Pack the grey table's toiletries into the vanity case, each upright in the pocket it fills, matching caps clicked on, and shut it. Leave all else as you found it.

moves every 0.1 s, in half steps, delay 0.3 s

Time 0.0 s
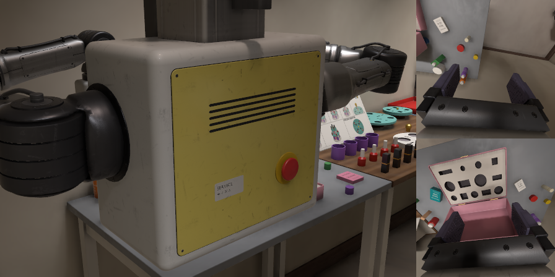C517 R526575550500600500422500437094e603542527 L439571508500600500422500437094e381536451

hold
B500498500
B500491500
B500482500
B500472500
B500464500
B500456500
B500449501
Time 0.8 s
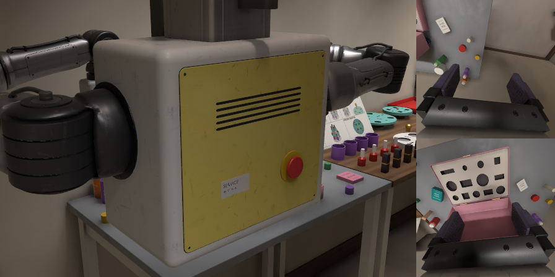C517 R529576553500600500422500437094e606542529 L442571510500600500422500437094e384536453

B500442501
B500437500
B500432500
B500429500
B500427501
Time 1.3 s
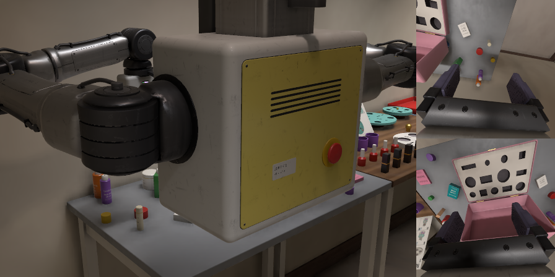C517 R549576569500600500422500437094e624542544 L461571526500600500422500437094e402536467

B500426501
B500427501
B500428500
B500430500
B500434500
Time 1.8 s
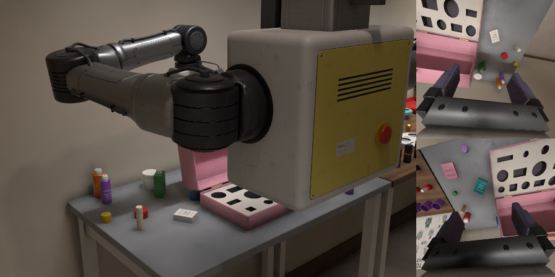C517 R578575593500600500422500437094e652542567 L490571550500600500422500437094e430536490

B500439500
B500445500
B500452501
B499460501
B499468500
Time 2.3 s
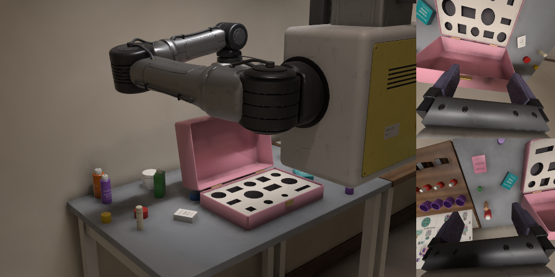C517 R605575615500600500422500437094e680542590 L517571572500600500422500437094e458536512

B500476500
B501485500
hold
hold
hold
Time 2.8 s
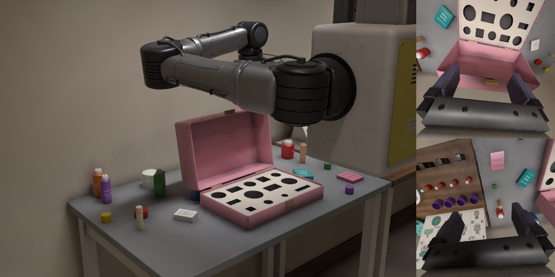C517 R618575626500600500423500437094e695542602 L531571582500600500422500437094e473536525

hold
hold
hold
hold
hold
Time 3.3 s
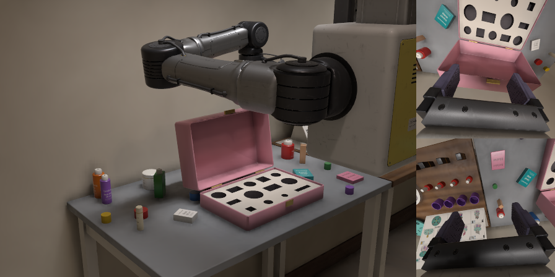C517 R618575626500600500423500437094e696542603 L531571583500600500422500437094e474536525

hold
R465500514500486500500 L459502488497512497500
R425502529500472500500 L415506473492528495500
R394504537500458500500 L378508461486540492500
R390504538500452500500 L370508458482550492500e446488427
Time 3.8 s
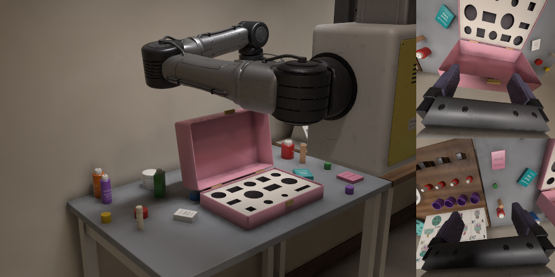C517 R618575626500600500423500436094e696542603 L531571583500600500422500437094e474536525

R393506539500444500500 L371510455479556491500e453472428
R394506541500440500500 L369510456478562493500e466456440
R390506542501438502500 L368510457475564497500e476450449
R389506541503436501500 L366510457474566499500e486442458
R389506541503436501500 L368512457475566501500e491446467
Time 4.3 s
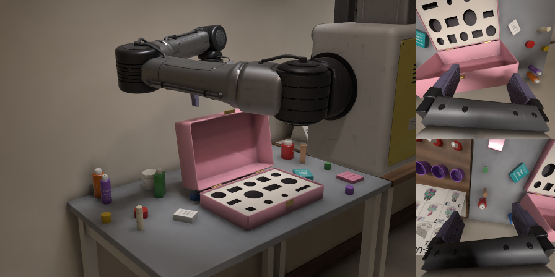C517 R592577635500600499456500410094e673548619 L500573572505599484404500474094e461536509

R392508542502438499500 L365514456476564505500e496452472
R394508541500444500500 L364512458479560508500e494468472
R397508540500450500500 L367514461482554509500e491486471
R409506535501458502500 L384514466486544508500
R423506530503468501500 L406512474490532506500
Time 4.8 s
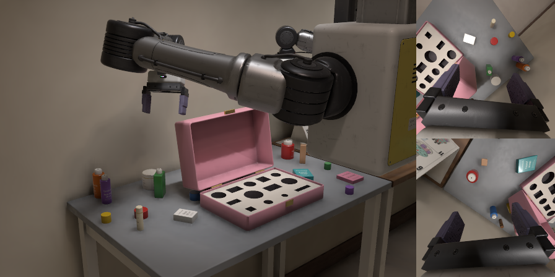C517 R564578646501600500510500400094e644551627 L466576561489593465405500530094e457523498

R450504519503480501500 L440508484494520507500
R473502513501490502500 L469504493498512505500
R490502508501496502500 L489502498
R495502504
hold
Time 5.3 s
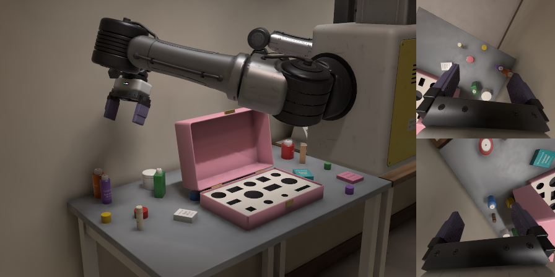C517 R544580653500600500539500408094e620550627 L441579554473588461418500557094e455523492

L500500500
hold
hold
L487516501509482495500
L473534502519462488500
L458550503530446484500
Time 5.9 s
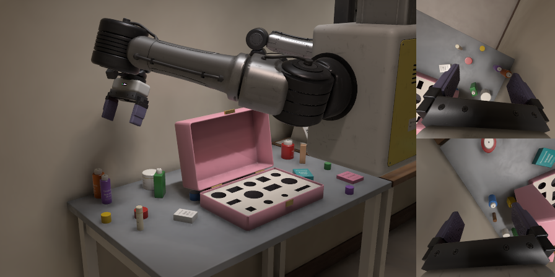C517 R543580653499600500540500408094e619550627 L441579553472588461419500558094e455523491

L453556507537440486500e485540473
L449560507541434490500
L448558509541436495500
L455550507533446498500
L466538507526460501500
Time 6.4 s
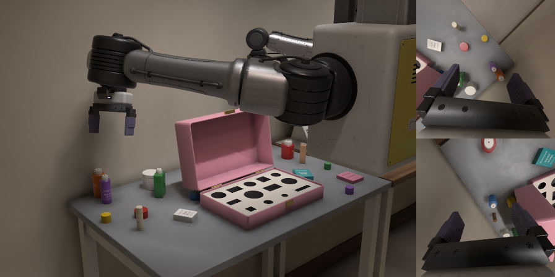C517 R543580653499600500540500408094e619550627 L432589555495597476402500522094e452530488

L481522505518474502500
L488512502509486501500
L496506500504494500500
L498502501
hold
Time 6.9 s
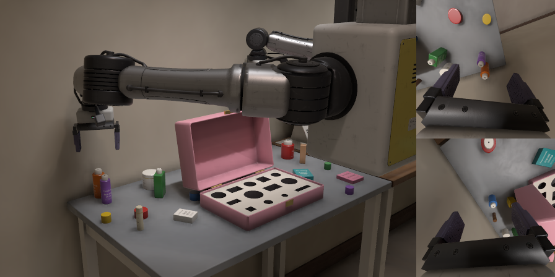C517 R543580653499600500540500408094e619550627 L423599556500600499401500483094e450538481

hold
R486526491497500508464 L503512507505488502460
R469554480492498518500 L506524515510474503460
R455582468487498528500 L506536517514466503460e500510494
R448592466485500534500 L505538519515464505460
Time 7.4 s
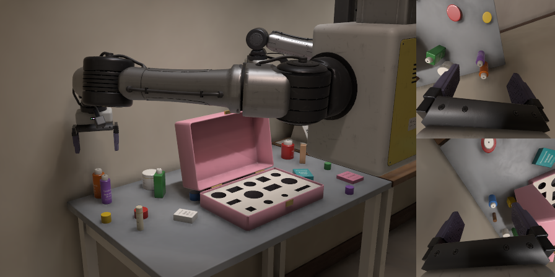C517 R543580653499600500540500408094e619550627 L423600556500600500402500481094e450539480

R444600466485500534500e503568486 L506542521516462507462
R443598464485500534500e500566483 L506542521516462509500
R448592466488500530500 L505540519514464509500
R458580473490500525500 L504538516512470508500
R473556485493500516500 L502534512508482503500
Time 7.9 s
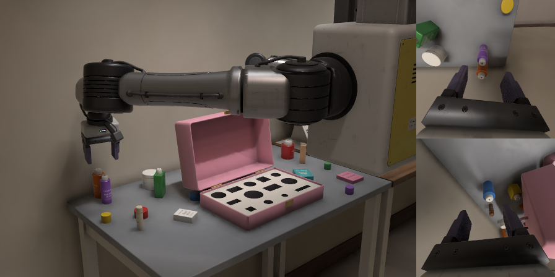C517 R530602646474596488540500408059e619564625 L424609561493599512412500452061e450542480

R486532492 L498526507
R493514498 L497516503
hold
R500502500
hold
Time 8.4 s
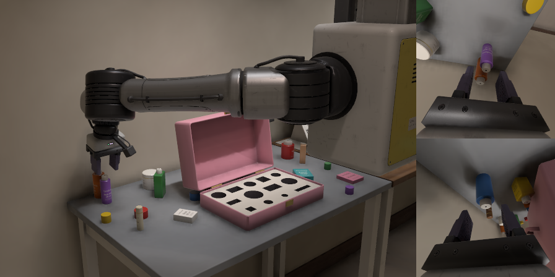C517 R523617640460590482540500408058e618575620 L425618564487598517422501437046e450546481

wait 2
L500514500
L499530503
L500544504
L498546505
L495540504
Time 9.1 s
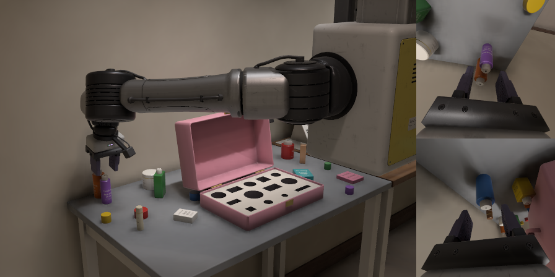C517 R523618641460590482540500408058e618576620 L424619564487598517422501437046e450547482

L495530504e505510518
L499518503e502506512
L499510503500500500477
hold
hold
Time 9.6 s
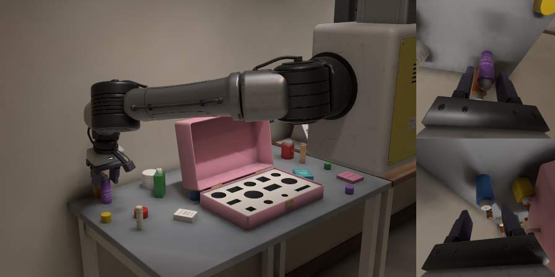C517 R523618641460590482540500408058e618576620 L424629565487598517422501437046e452553485

hold
hold
hold
L500496500
L501484497501500502492
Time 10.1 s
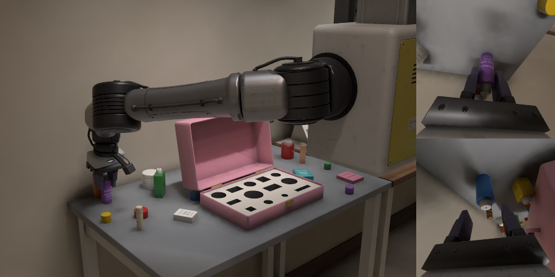C517 R523618641460590482540500408058e618576620 L423631566487598517422501437029e452554486

L506470493
L523458481
L543450468
L566444455e484454437
L584442451499500498500e487452439
L598442447
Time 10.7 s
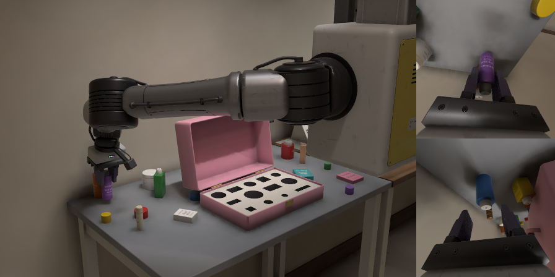C517 R523618641460590482540500408058e618576620 L425625564486597518422500437029e450550482

L607444450
L616450455
L624454465
L629462478e502476510
L633468489
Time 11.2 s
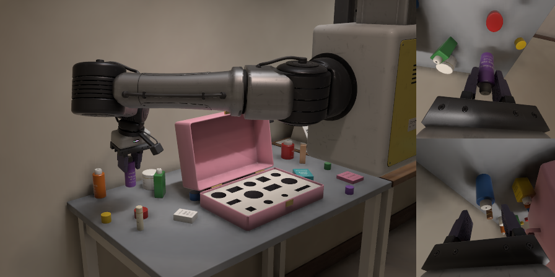C517 R523618641460590482540500408058e618576620 L447611552486597518422500437029e448540466

L634478504
L635486517
L634492530e520492608
L628498543
L624508555
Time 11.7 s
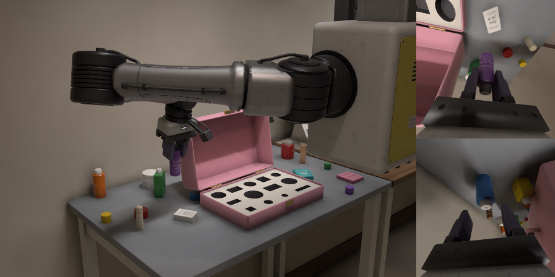C517 R523618641460590482540500408058e617575620 L479601547486597518422500437029e448535470

L621514563
L617520569e568518632
L612522575e576514625
L606526579
L601528585
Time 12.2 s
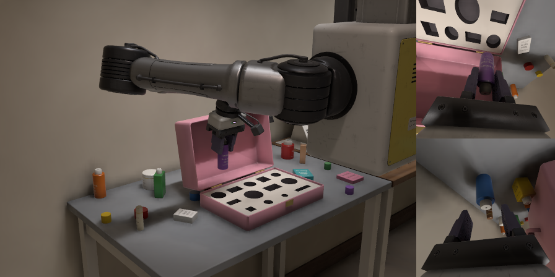C517 R523618641460590482540500408058e617576620 L512602558486598517422500437029e457537501

L596536583
L590536579e590530579
L576536569
L559534559
L532530533
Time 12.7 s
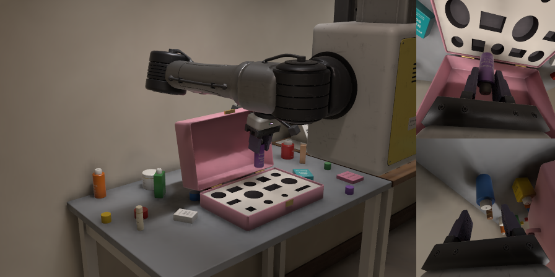C517 R523618641460590482540500408058e617576620 L539609579486598517422500437029e478543530

L509526512
L496516501
hold
L498500501
hold
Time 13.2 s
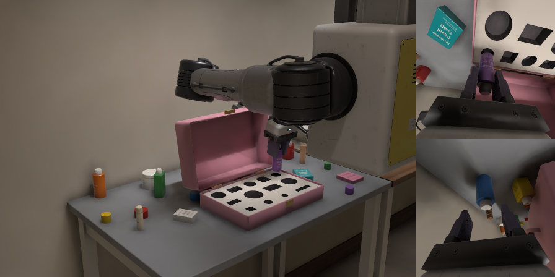C517 R523618641460590482540500408058e618576620 L553617591486598517422500437029e493550540

hold
hold
hold
R497514497 L500506500
R492528495 L500512500
R488542492 L500518500
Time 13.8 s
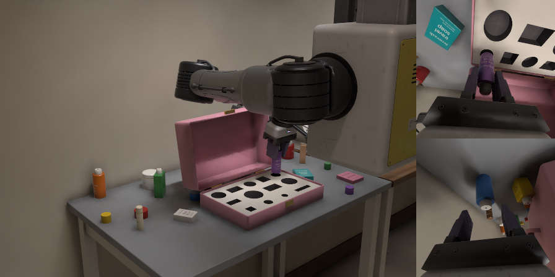C517 R523618641460590482540500408058e618576620 L552618591486598517422500437029e492550540

R486546492 L500520500
R487542494 L500528500
R490532497 L500534500
R495518498 L500530500
R497508499 L500520500
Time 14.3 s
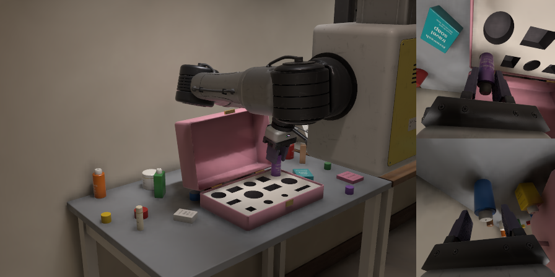C517 R520626639460590482540500409058e615579618 L552622591487598517422500437029e493553540

L500510500
hold
hold
hold
R500500500500500500476 L500500500500500500510
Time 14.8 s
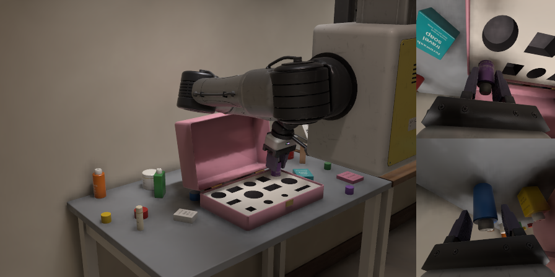C517 R519630639460590482540500408058e613581617 L552628591487598517422500437029e494557540

L500500500500500500508
hold
R500500500
hold
hold
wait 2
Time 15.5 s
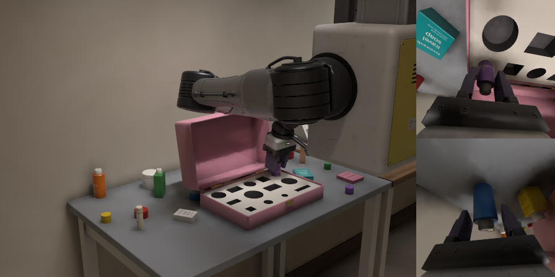C517 R519630639460590482540500408058e613581617 L552628591487598517422500437037e494557540

hold
hold
R503494501500500500493 L500492500
R505482502500500500504 L500480500e499480503
R521466505 L496452500
R544456509501504502500 L487418499
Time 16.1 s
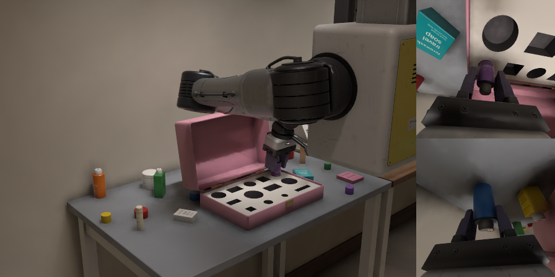C517 R519630639460590482540500408040e613581617 L552628591487598517422500437037e494557540

R570450503500510500500e583478521 L475392497
R587446492500516500500 L464378495497502499500
R592444477499520498500 L452376493
R594444461499522498500 L441378493495504498500e456422463
R589446442500526496500 L429386493495506498533
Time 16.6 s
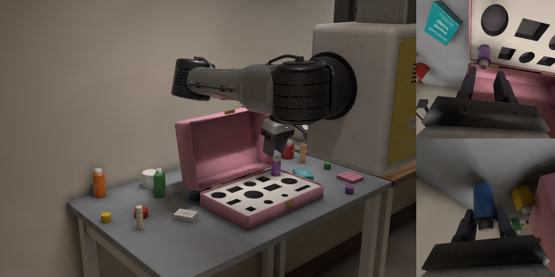C517 R527622640459590484537500407040e623578620 L549612590487598518422501437037e490547538

R583450427500530496500 L416394494495506498500
R570458415499532496500 L404410494494506496500
R555464404499532496500 L388428498494508496500
R531472396499532496500 L377454503492510497500
R506478388499534496500 L368478504492512497500
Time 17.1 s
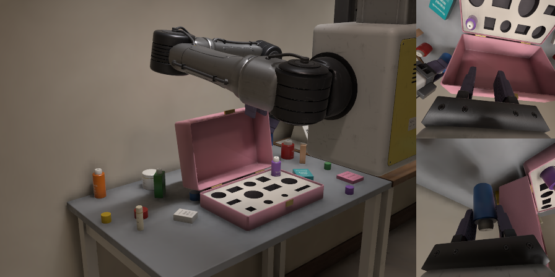C517 R551607629459591494516501401040e650572621 L533582589489598515420500441037e477529528

R480486388497534499500 L366502502492512495500e462508451
R458494390498532501500e410534507 L368522502492512495500
R436504396501532502500e381544503 L370538501492512497500
R422508404501530504500 L376552501492512497500
R412516412500528504500 L383568502493512498500
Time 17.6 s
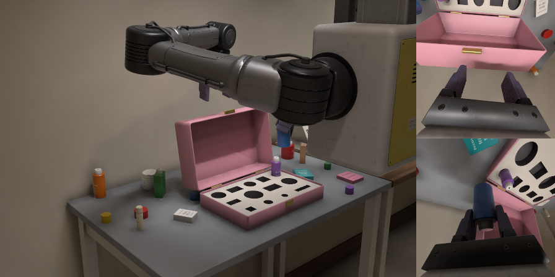C517 R557601602461592505487500401040e653572620 L502571589495599509414500448070e465527513

R408520418500526504500 L391580501495510498500
R406524423501526504500 L403592503496510500500
R404526423501524504500 L412604506496508500500
R404528428501522502500e378526440 L428614508
R404532430501518502500e389520436 L447624514498502501500
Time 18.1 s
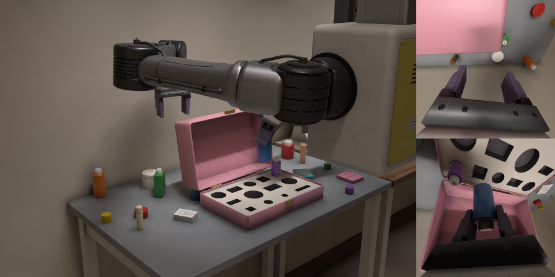C517 R538604578462591516461500408040e619585617 L471586589499600503410501457070e460536507

R408534435501516502500e404516434 L468622517
R417536440500514500500 L489614521500498500500
R440532457500508500500 L502588516
R471528479 L506558510
R495520498 L505528507
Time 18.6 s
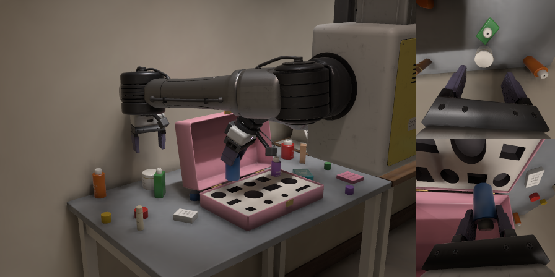C517 R513611559464590524445500417040e589592600 L454614591500600500408500461070e463552511

R501512504 L504512505
hold
hold
hold
hold
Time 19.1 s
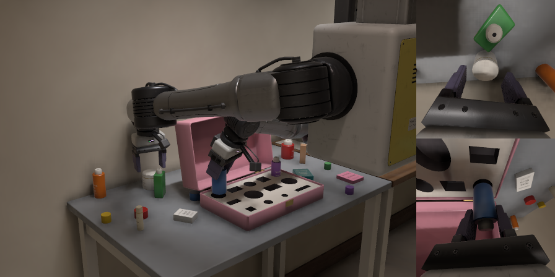C517 R505617554465590526442500419040e582594593 L454628593500600500408500460070e468560515

R500506500 L500512500
R500512500 L501524497e503506503
R500516500 L500534496
R500518500 L501534497
R500526500 L500526500
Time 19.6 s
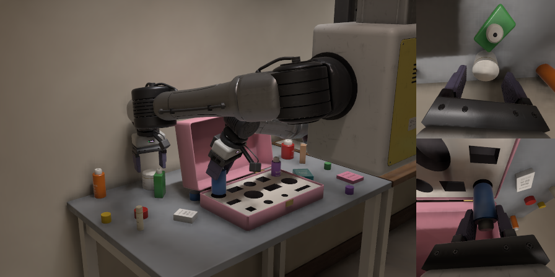C517 R505618554465590525442500419040e582594593 L454629593500600500408500460070e468561515

R500534500 L500514500
R500530500
R500520500 L500502500
hold
hold
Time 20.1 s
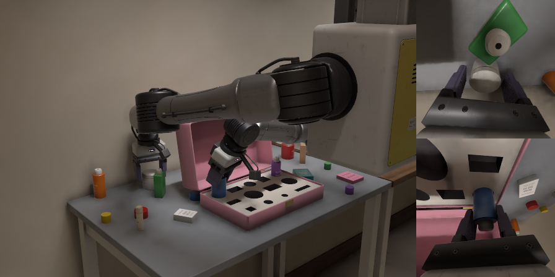C517 R505624554465590525442500419040e584597592 L454636592500600500408500460070e470564516

hold
R500500500500502500500
hold
hold
R500500500500500500510 L500500500500498500476
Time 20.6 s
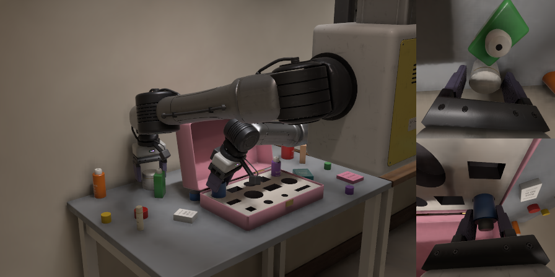C517 R505627554465590525442500419040e585598592 L454636592500600500408500460070e470564516

R500500500500500500509
hold
hold
hold
hold
hold
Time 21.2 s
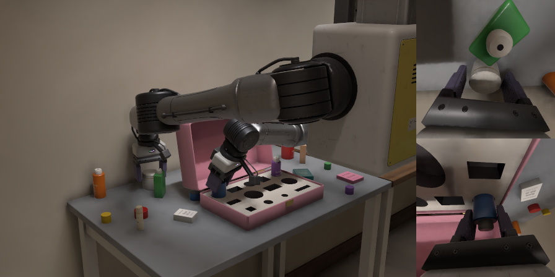C517 R505627554465590526441500419047e585598592 L454636593500600500409500459070e470564516

hold
R500498500 L500498500500500500492
R500486500 L500486500
R502468499e493484509 L497468497
R511448502e494476517 L482442481503500501500
R525436510499500498500 L469424458503498503500
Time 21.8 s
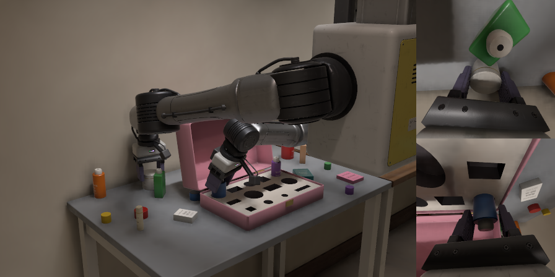C517 R505627554465590526441500419049e585598592 L454636592500600500409500459053e470564516

R548438524496500495500 L470414432505496502500
R569448540495500493500e543468556 L484414414504496500500e437442398
R590460560495502491500e565438584 L511418401502494499500
R601472573494504490500e585434587 L538428399500494500500
R607482583491504487500e608456574 L564440398500494500500
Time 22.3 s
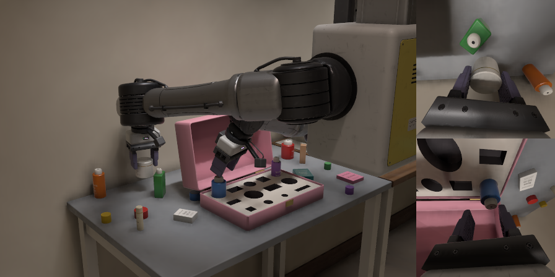C517 R510614556466591525441500419049e585594597 L449621585498600502409500458053e460555505

R606488586489504487500e620474556 L581452400500494500500
R604494591488504485500e629476547 L595464408499494498500
R600496599490504485500e632470537 L606472418499494498500
R593500603490504485500e629466528 L617484436499492498500
R590502607491506487500 L626494449497490499500
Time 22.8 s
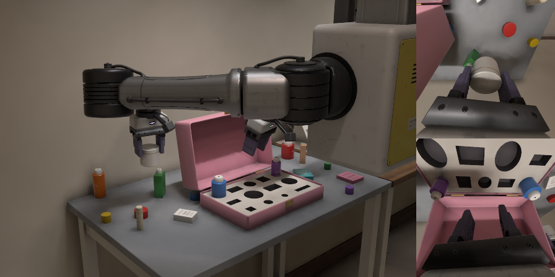C517 R535607574475595519439500421049e608582615 L460604559497600505412500453053e449544478

R581502610491506487500 L632508470497490499500
R570502615489504487500 L636520491497490497500
R552504619489504487500 L634536508497488497500
R539506618491504488500 L628544521497488497500
R523504609492504490500 L620556529497490497500e545546616
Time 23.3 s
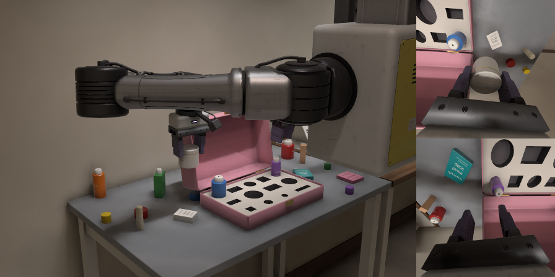C517 R559607600487599511436500423049e641574622 L490600544497600504415500447053e448542474

R512506598492504490500 L609562533497492497500e550548607
R501506581495504491500 L591566531499494496500e551550588
R495504564498502494500 L570562526499494498500
R494502534 L538546515
R498502511499500498500 L513532506
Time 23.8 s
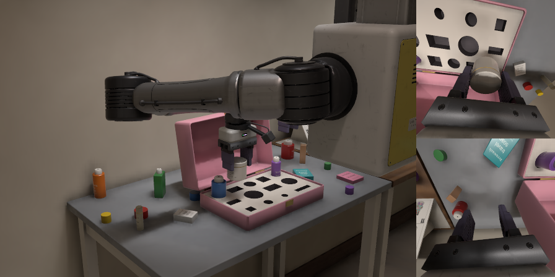C517 R568608629497600502434499425049e650568622 L522612549499600501421500439053e457553501

L500516500
hold
hold
hold
L499504498
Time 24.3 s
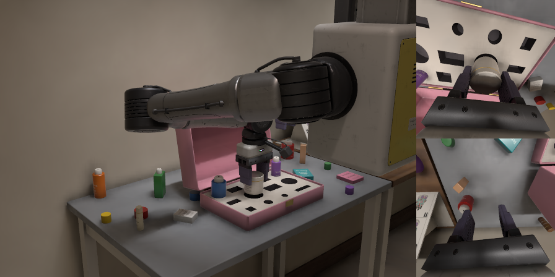C517 R567608638500600500433500426049e647567623 L531623553500600500422500437053e464561510

L499512496
L499516498
L500520500
L500528500
L500534500
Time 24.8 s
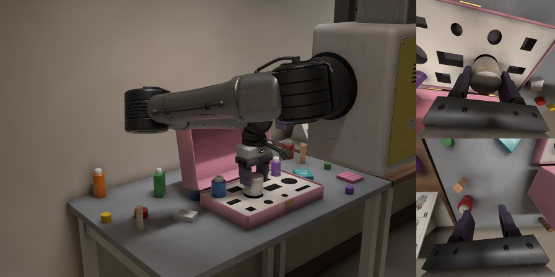C517 R567608638500600500433500426049e647567623 L531625553500600500422500437053e464562509

L500528500
L500518500
L500508500
hold
hold
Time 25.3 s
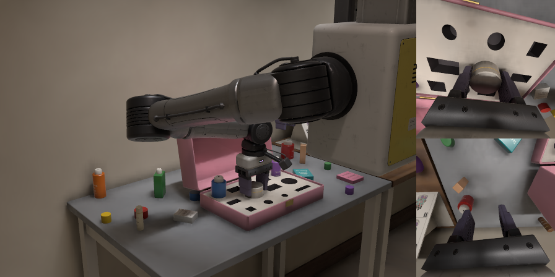C517 R567608638500600500433500426049e647567623 L531632553500600500422500437053e465566509

L500500500500500500510
L500500500500500500507
hold
hold
L500498500
L500486500
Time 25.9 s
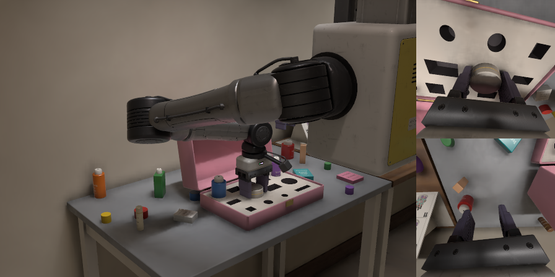C517 R567608638500600500433500426049e647567623 L531633553500600500422500437058e465567509

L499466503
L491434521e494454511
L484406541497500499500e494434517
R498500501 L479388555497500497500
L477382562497500497500
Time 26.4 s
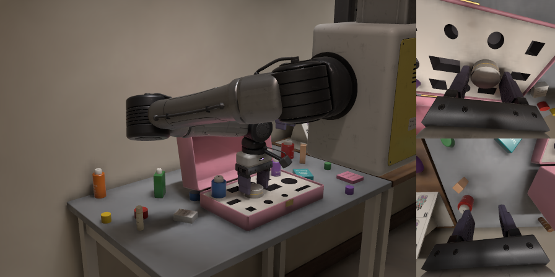C517 R567608638500600500433500426049e647567623 L531628553500600500422500437060e465565509

L476384565497500497500
L474384566497500497496
L473386568497500497500
L473388568497500497500e518436523
L476402565497500497500e523444527
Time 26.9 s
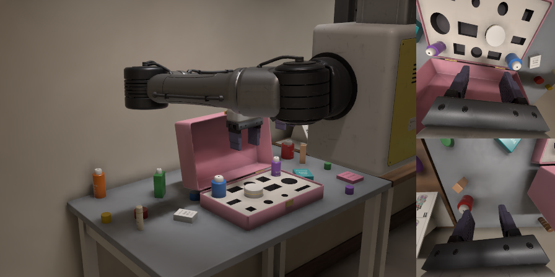C517 R567609638500600500433500426049e647567623 L525599568502600498422500437060e464548513

L479422555497500499500e521454522
L487464533
L495502510
L500516500
hold
